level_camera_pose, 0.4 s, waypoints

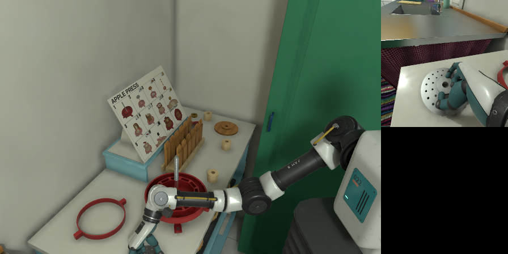R -111 886 534, 27 86 -44, -86 1 -52, 25, tips 18 20 108, 18 75 108, 6 44 65, -9 41 59, -20 36 57. Base. Camera 1727, 2 55 84, 100 -3 0
R472721383527586456414501448025t500500500i500500500m500500500r500500500l500500500 B500500500

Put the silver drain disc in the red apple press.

R476686398528586458412506453010t501526491i502476488r500499500l501500501
